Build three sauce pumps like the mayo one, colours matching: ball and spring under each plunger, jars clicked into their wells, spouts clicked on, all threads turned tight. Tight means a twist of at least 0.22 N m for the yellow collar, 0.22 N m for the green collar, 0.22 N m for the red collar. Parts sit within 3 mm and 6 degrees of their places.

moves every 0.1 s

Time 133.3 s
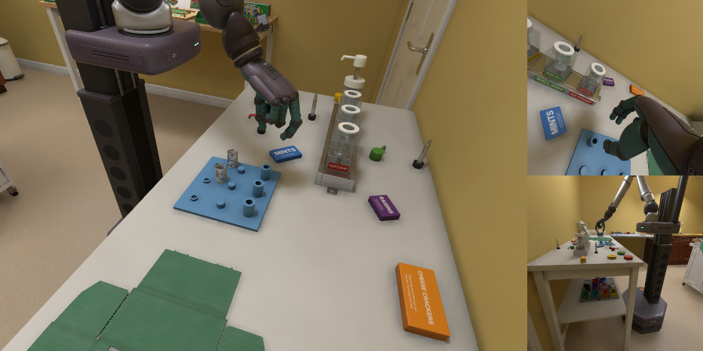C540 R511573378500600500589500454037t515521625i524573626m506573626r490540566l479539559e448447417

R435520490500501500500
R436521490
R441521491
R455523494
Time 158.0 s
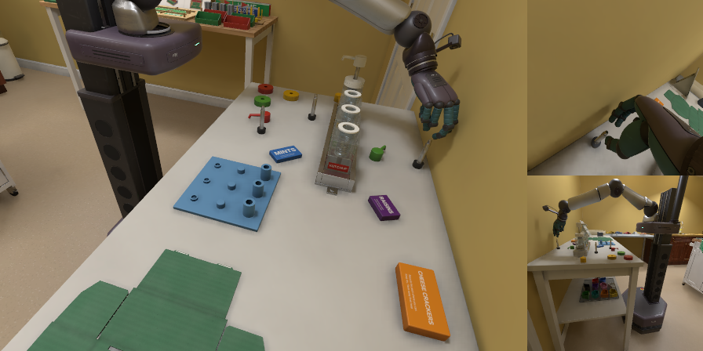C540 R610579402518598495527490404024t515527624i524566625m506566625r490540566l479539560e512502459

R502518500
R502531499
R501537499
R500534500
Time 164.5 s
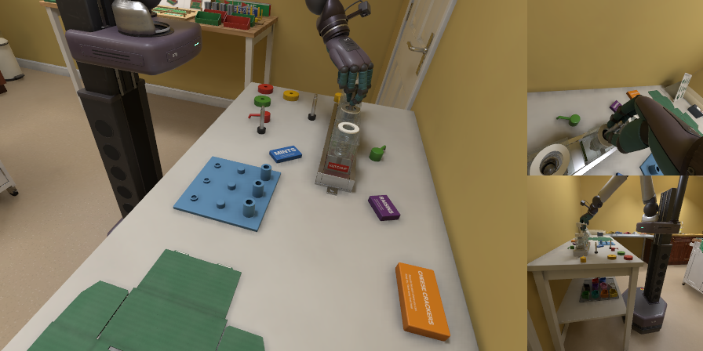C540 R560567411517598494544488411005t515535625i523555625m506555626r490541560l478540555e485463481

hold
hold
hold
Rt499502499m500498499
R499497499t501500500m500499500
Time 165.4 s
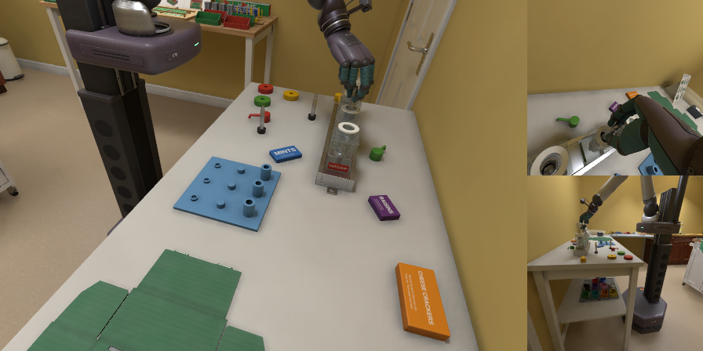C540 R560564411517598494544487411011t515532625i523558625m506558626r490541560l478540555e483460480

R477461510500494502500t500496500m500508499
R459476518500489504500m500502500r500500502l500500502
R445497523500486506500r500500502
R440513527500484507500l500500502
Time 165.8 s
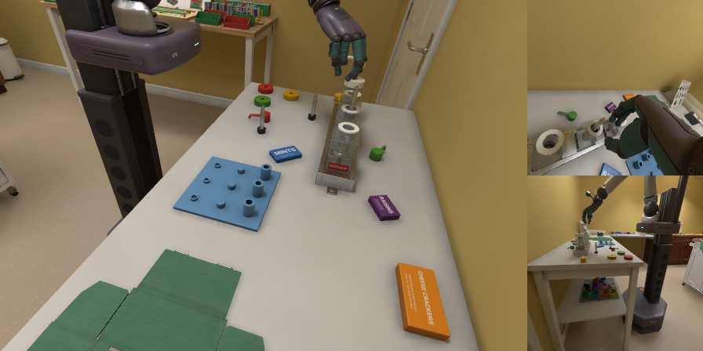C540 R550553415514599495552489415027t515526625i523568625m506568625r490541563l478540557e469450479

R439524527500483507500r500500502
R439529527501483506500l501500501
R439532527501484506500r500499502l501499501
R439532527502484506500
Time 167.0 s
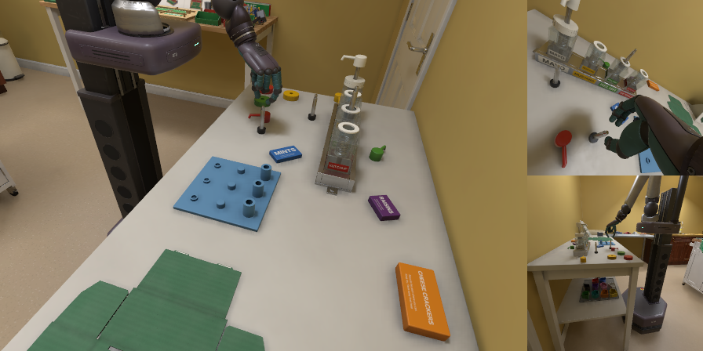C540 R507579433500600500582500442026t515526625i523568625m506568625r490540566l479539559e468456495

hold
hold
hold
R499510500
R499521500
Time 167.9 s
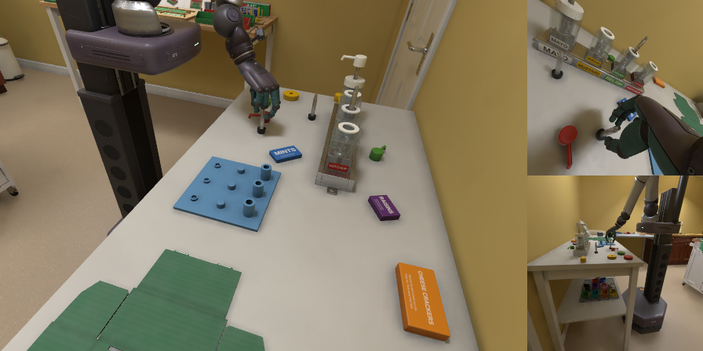C540 R508591433500600500582500442026t515526625i523568625m506568625r490540566l479539559e481471500

R498514499e513522508
Re506512505
R498502499
hold
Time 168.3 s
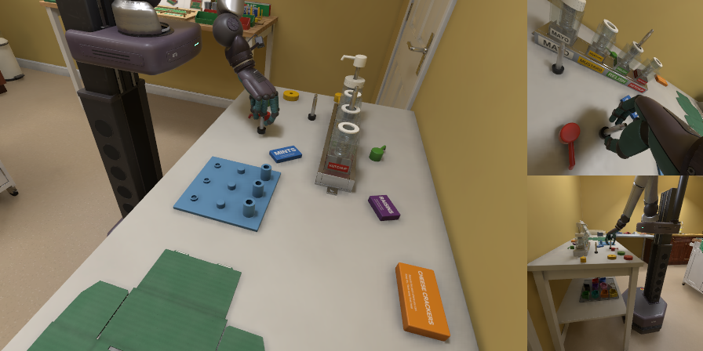C540 R507595433500600500582500442026t515526625i523568625m506568625r490540566l479539559e484477502

hold
Rt500506500i500496500m500495500
hold
Ri500496500m500495500
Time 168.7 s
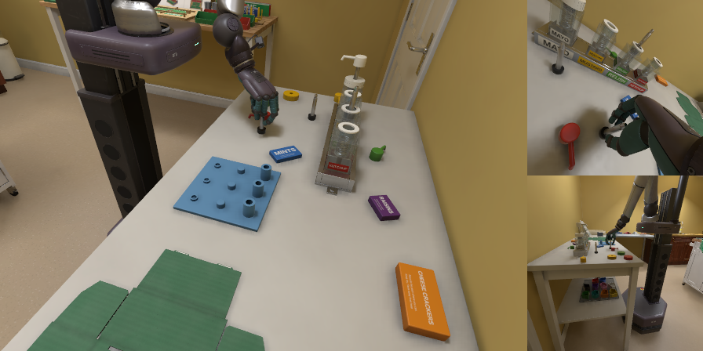C540 R507595433500600500582500442018t515531625i523564625m506563625r490540566l479539559e484477503

Rt500505500i500496500m500495500
Rt500505500i500496500m500495500
Rt500505500i500496500m500495500
Rt500505500i500495500m500494500
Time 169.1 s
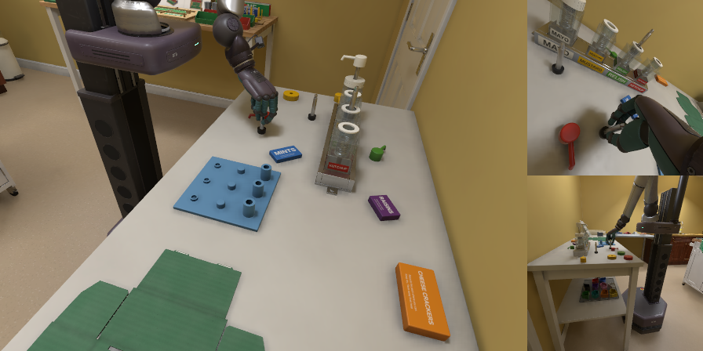C540 R507595433500600500582500442008t515536625i523560625m506558626r490540566l479539559e484477503

Rm500494500
Rt500500499i500495500m500500499
R499500500i500495500
Ri500495500
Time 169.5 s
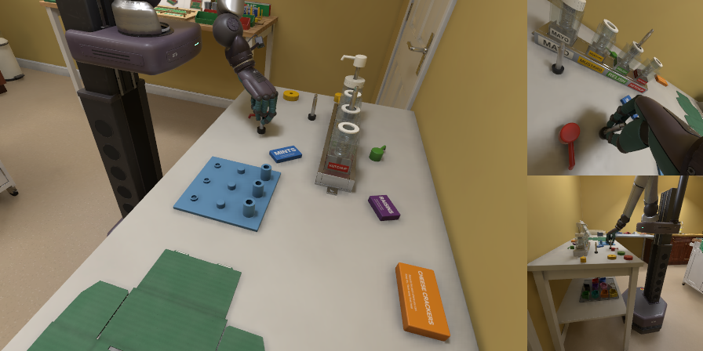C540 R507595433500600500582500442006t515535624i524555626m506558625r490540566l479539559e484477502

Rt500506499i500500499m500496499
R499498499t501509498i499500499m500495499r500500498l500501498
R500490498t501508498r500500497l500500497
R503481494t500506499
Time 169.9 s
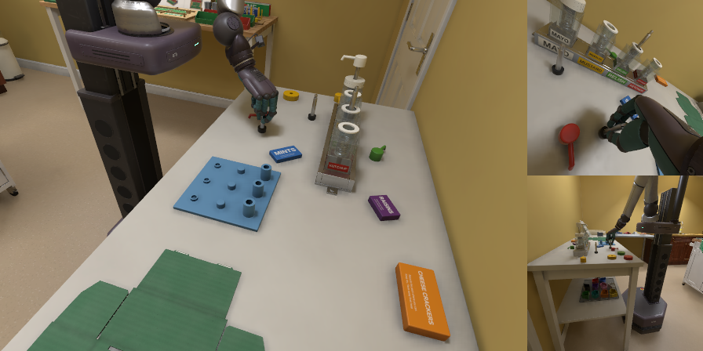C540 R508594433500600500582500442004t516537624i523556625m506557626r490540564l479539557e484476502

R513470485t500505499i500498499r500500497l500500498
R523464474
R533460463
R538459456r499501499
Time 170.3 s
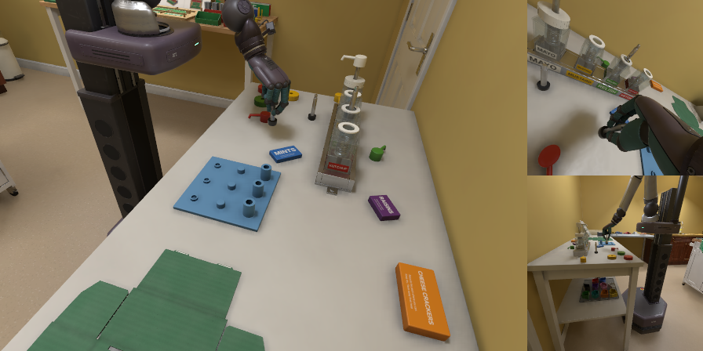C540 R516583425500600501582501442004t516537625i524556625m506557626r491540561l478540556e479462490

R541458453
R540460454e474463430
R532466462e477473442
R523475472e481483457
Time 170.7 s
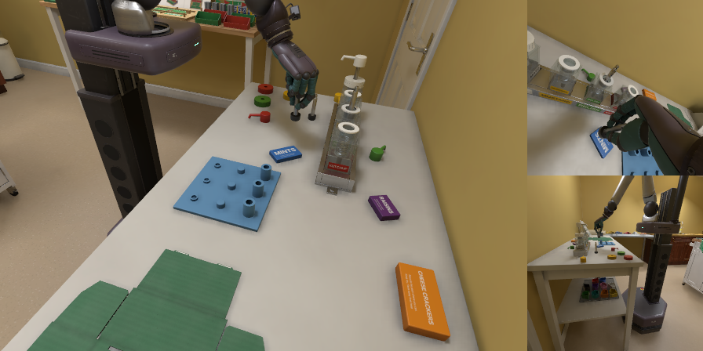C540 R529571412500600501581501442004t516537625i524556625m506557626r490541561l478540556e473449468

R515482480e485488465
R512487485e484490462
R511488486e479489451
R511488486e475491446
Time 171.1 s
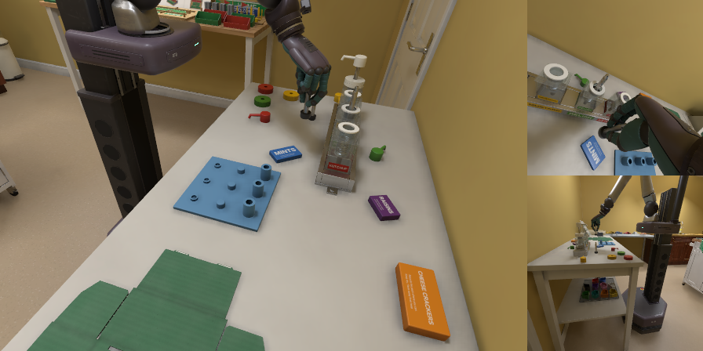C540 R533568408500600501582501442004t516537625i524556625m506557626r490541561l478540556e468445455

R512486485e474494447
R518480480499500499500e475498447
R525475473e478502448
R531471466e483507449
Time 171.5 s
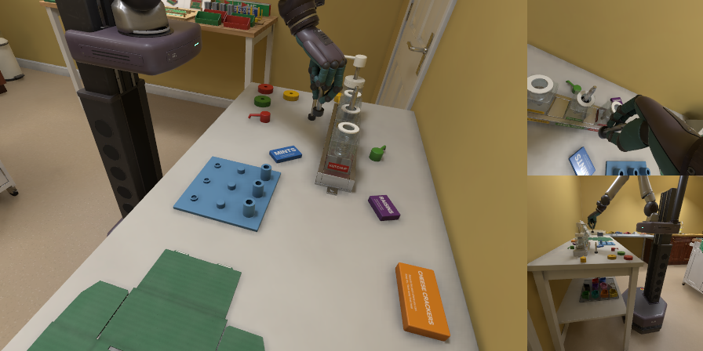C540 R539562402500600499581500442004t516537625i524556625m506557626r490541561l478540556e460444437

R537471459e491513450
R537477459e499517455
R531491466e508518465
R521503476e512516477
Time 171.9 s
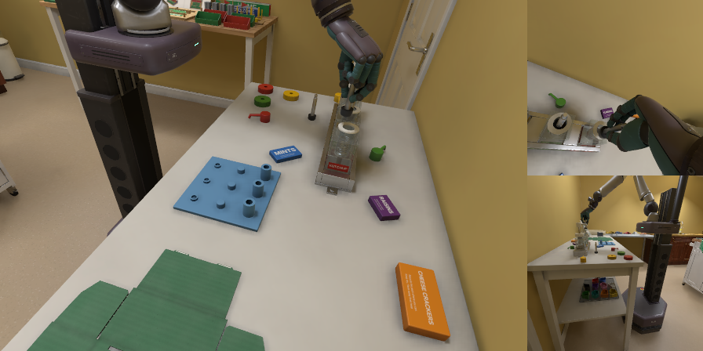C540 R552555389500600500581500442004t516537625i524556625m506557626r490541561l478540556e459449422

R511511488e513512488
R504510495e510507496
R501507499e506503499
R499503500e504502500
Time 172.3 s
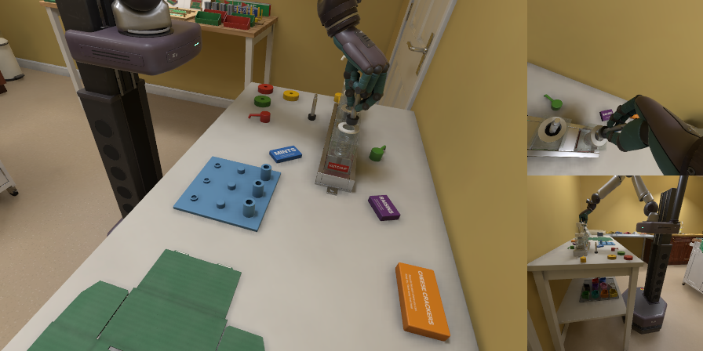C540 R554558386500600500581500442004t516537625i524556625m506557626r490541561l478540556e463452419

Re502501500
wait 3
R499499500
hold
hold
R500499501
hold
hold
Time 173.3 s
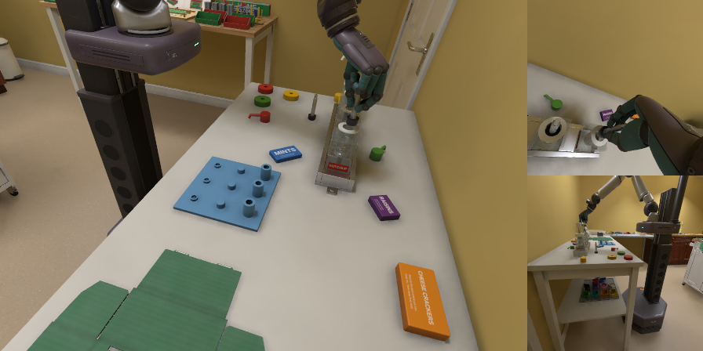C540 R554559387500600500582500442004t516537625i524556625m506557626r490541561l478540556e463452419

R499499500
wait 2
R497501500502500498500
R495504499504500496500
R494506498506500493500
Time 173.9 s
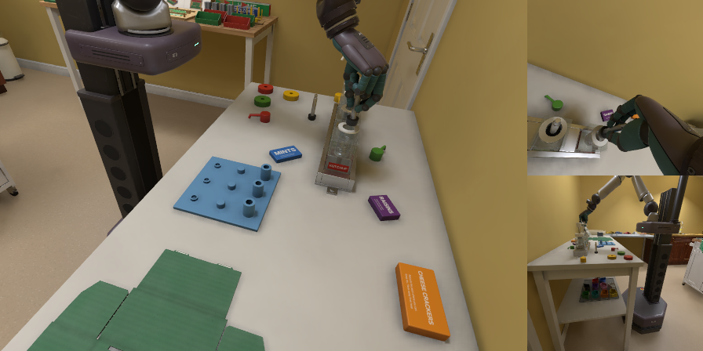C540 R554559387502600501581499442004t516537625i524556625m506557626r490541561l478540556e462452419

R493507498507500492500
R494505498506500494500
hold
R497501499
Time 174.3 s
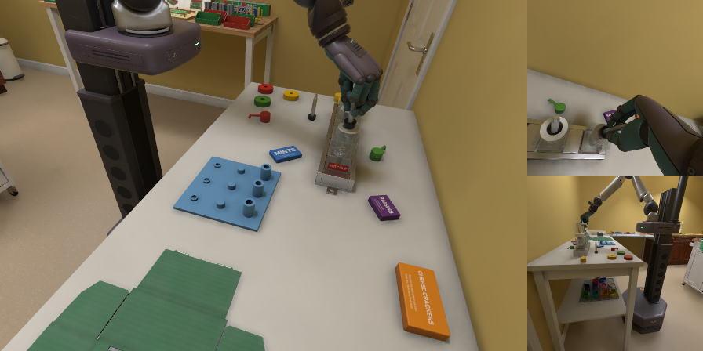C540 R553561386508599508581498442004t516537625i524556625m506557626r490541561l478540556e460453415

R496500498
hold
R497500499
R498501500
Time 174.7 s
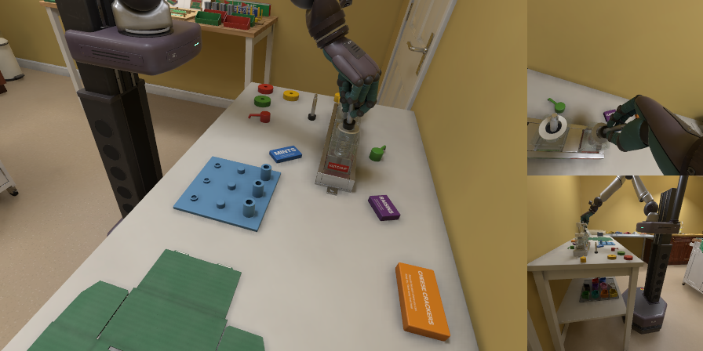C540 R552561385509599509581498442004t516537625i524556625m506557626r490541561l478540556e459453414

R499503501
R501504502497500502500
R503504504494500506500
R505503506491500509500
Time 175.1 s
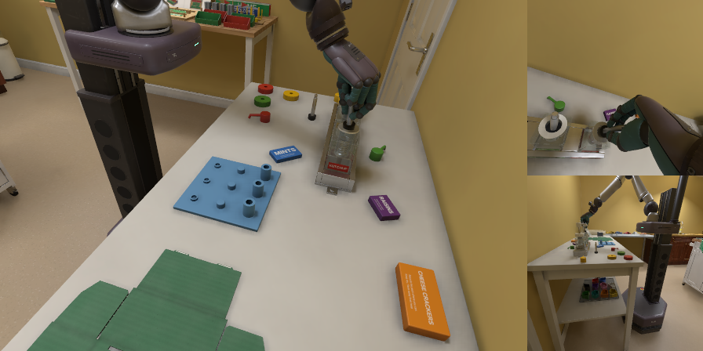C540 R552563386507600506581498442004t516537625i524556625m506557626r490541561l478540556e462453416

R506502507490500511500
R505505505492500508500
R502509501495500505500
R499512499
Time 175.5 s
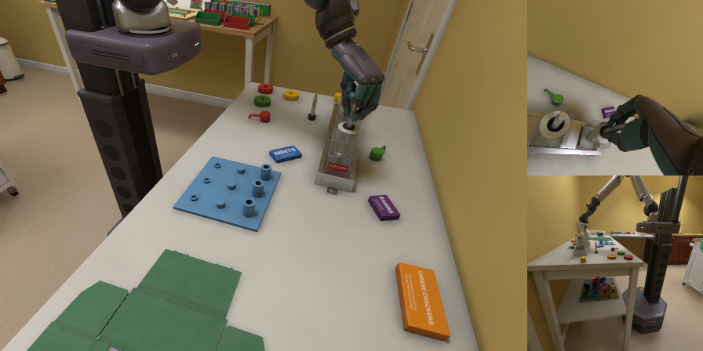C540 R554564387497600497582501442004t516537625i524556625m506557626r490541561l478540556e468453423

R499512500
R499509500
R499505501
hold
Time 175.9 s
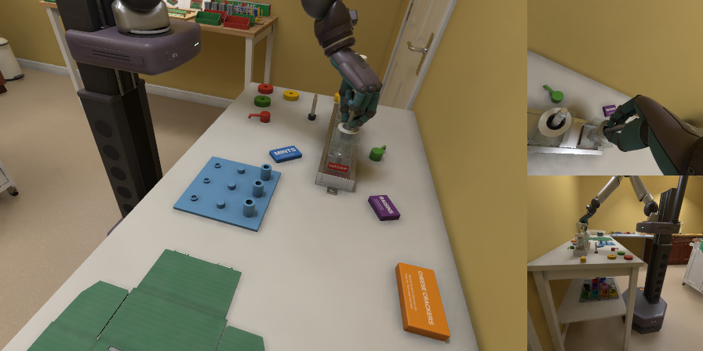C540 R554568387496600496581501442004t516537625i524556625m506557626r490541561l478540556e471454424

hold
hold
R499499500t499503499i500499500m500497499
R499497500t500501500i500499500m500499500
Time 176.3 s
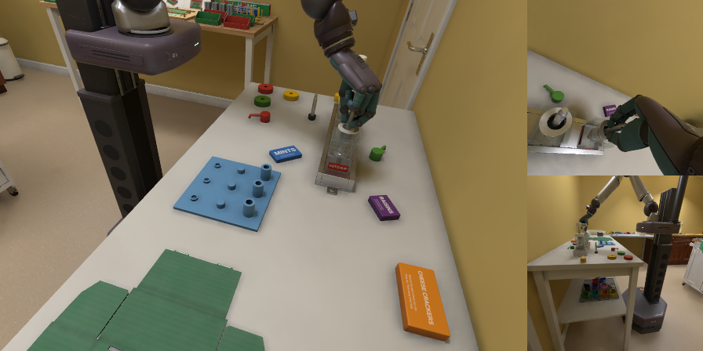C540 R554568387496600496582501442005t516537625i524556625m506557626r490541561l478540556e471454424

R499490500t500498500i500502500m500502500
R499481500t500496500i500504500m500504500
R499467501t500492500i500509500m500508500r500500501l500500501
R498457503t500490499i500510500m500510499r500500502l500500502
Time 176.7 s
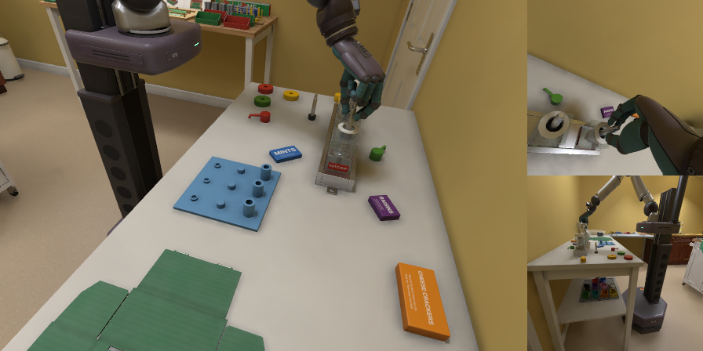C540 R554561387497600496581501442016t516531625i524562625m506563626r490541561l478540556e468452423

R498458518t500493499m500507499r500499503
R497466535r500500502l501500502
R497480553501500499500r500500502
R497490563r500500502l501500501
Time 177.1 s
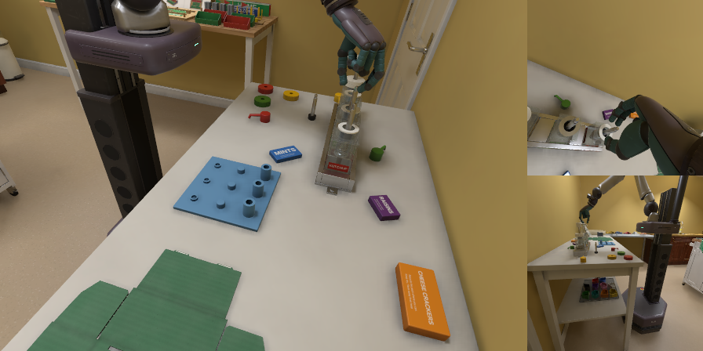C540 R553552396497600496582500442027t516526624i524567625m506568625r490540564l479539558e461447429

R496496568501500499500t499500500m500499500l500500501e495488532
R496500569501500499500
R495509568
R496520565502500499500
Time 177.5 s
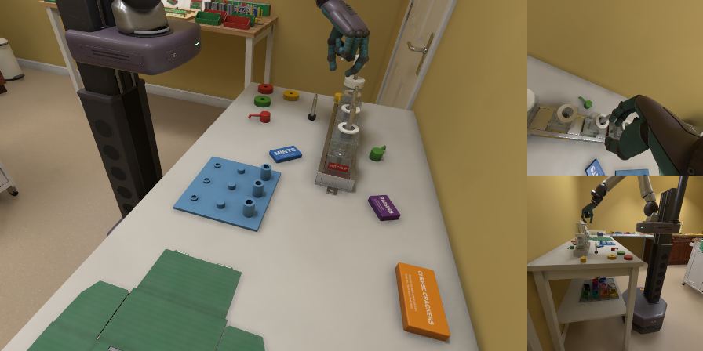C540 R551552420498600498581500442026t515526624i524567625m506567625r490540566l478539559e460443439

R496528563
R496533561
R496534561
R495534560501500499500
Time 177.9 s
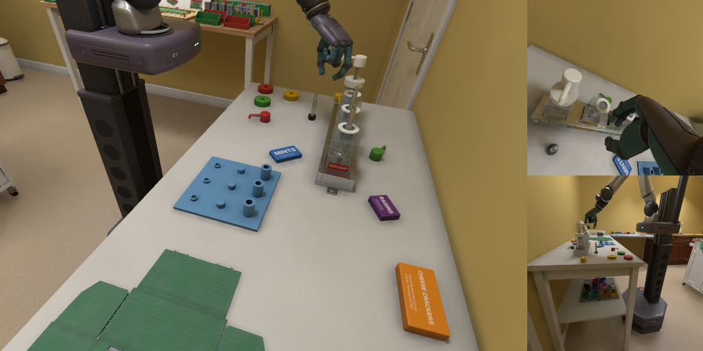C540 R549563440499600499581500442026t515526624i524567625m506567625r490540566l478539559e466445448

R496533560e526512524
R496533556501500499500
R497532542
R497530527501500499500
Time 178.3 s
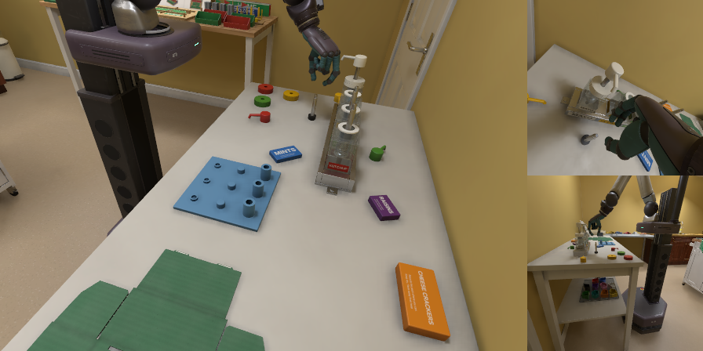C540 R548574457499600499582500442026t515526624i524567625m506567625r490540566l478539559e474449456

R498524513
R498517505
R499510501
R499504500
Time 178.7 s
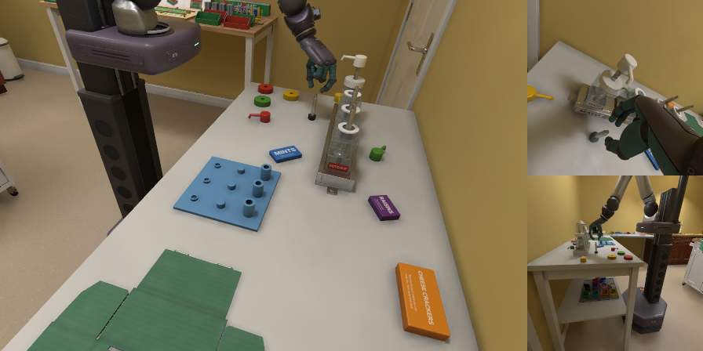C540 R548579459500600500582500442026t515526624i524567625m506567625r490540566l478539559e479452459

hold
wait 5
R498499498
hold
hold
